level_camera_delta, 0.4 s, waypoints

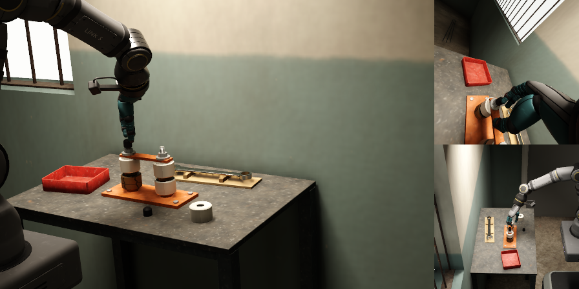R -205 377 1389, 1 100 -1, -21 1 98, 29, tips 13 18 105, 20 60 105, 5 61 106. Base. Camera 1319, -2 28 96, 100 6 0

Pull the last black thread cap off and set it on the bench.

R489511530501526500501t500500500i500501500m500500500 B500500500
